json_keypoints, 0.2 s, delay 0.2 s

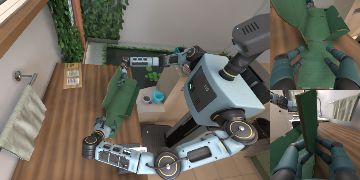R 519 -198 74, 21 97 -11, 98 -21 -1, 0, tips 19 -6 129, 19 6 130, -19 7 130, -19 -5 130. L 549 80 37, -23 -78 -59, -96 29 0, 55, tips 19 36 131, 19 -35 131, -19 -35 131, -19 35 131. Base. Camera 521 400 743, -14 -63 -76, -98 1 18
{"right": {"points": [493.1, -314.5, 87.2, 508.8, -195.8, 74.1, 528.3, -200.1, 74.0], "thumb": [18.7, -6.0, 129.4], "index": [18.6, 6.1, 129.6], "middle": [-18.6, 6.6, 129.9], "ring": [-18.6, -5.2, 130.1]}, "left": {"points": [577.1, 172.9, 107.2, 513.4, 90.6, 36.7, 584.8, 69.1, 36.8], "thumb": [18.9, 35.9, 131.0], "index": [18.6, -34.9, 131.0], "middle": [-18.6, -35.4, 131.1], "ring": [-18.6, 34.7, 131.1]}, "base": [0.0, 0.0, 0.000]}

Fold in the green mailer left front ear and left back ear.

{"right": {"points": [493.4, -313.9, 87.4, 508.6, -195.4, 72.2, 528.3, -199.6, 72.0], "thumb": [17.7, 18.1, 116.4], "index": [18.6, -30.9, 102.6], "middle": [-18.6, -35.3, 87.9], "ring": [-18.6, 36.8, 83.1]}, "left": {"points": [544.0, 132.4, 106.2, 479.6, 50.3, 35.7, 552.6, 28.4, 35.7], "thumb": [18.9, 36.5, 130.9], "index": [18.6, -36.1, 130.9], "middle": [-18.6, -35.7, 131.0], "ring": [-18.6, 36.0, 131.0]}, "base": [0.0, 0.1, 0.000]}
